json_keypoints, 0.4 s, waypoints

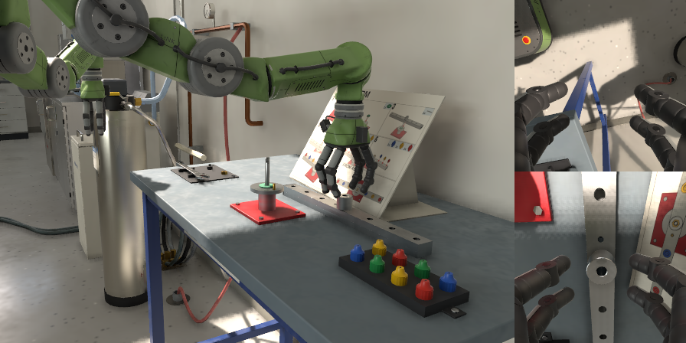R 662 -206 73, 1 0 -100, 100 -1 1, 56, tips 18 -36 147, 18 36 147, -18 36 147, -18 -36 147. L 287 537 126, 0 0 -100, 27 96 0, 64, tips 18 40 146, 18 -40 147, -18 -40 147, -18 40 147. Base. Camera 44 -926 328, 48 85 -23, 87 -49 1
{"right": {"points": [661.4, -206.1, 193.4, 624.1, -206.2, 73.2, 700.0, -206.6, 73.6], "thumb": [18.4, -36.0, 146.8], "index": [18.4, 35.9, 146.6], "middle": [-18.4, 35.9, 146.6], "ring": [-18.4, -35.9, 146.6]}, "left": {"points": [287.0, 537.1, 246.0, 298.6, 577.4, 126.0, 276.2, 496.5, 126.0], "thumb": [18.3, 40.1, 146.4], "index": [18.4, -39.8, 146.9], "middle": [-18.4, -40.0, 146.8], "ring": [-18.4, 40.0, 147.0]}, "base": [0.0, 0.0, 0.000]}

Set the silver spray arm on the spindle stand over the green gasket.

{"right": {"points": [664.1, -205.8, 153.8, 634.5, -205.1, 33.8, 693.9, -205.8, 33.8], "thumb": [18.4, -26.5, 146.9], "index": [18.4, 27.4, 146.7], "middle": [-18.4, 27.4, 146.7], "ring": [-18.4, -27.3, 146.7]}, "left": {"points": [287.1, 537.1, 246.0, 298.6, 577.3, 126.0, 276.2, 496.5, 126.1], "thumb": [18.3, 40.7, 146.8], "index": [18.4, -39.7, 146.9], "middle": [-18.4, -40.0, 146.9], "ring": [-18.4, 40.4, 146.9]}, "base": [-0.1, 0.0, 0.000]}
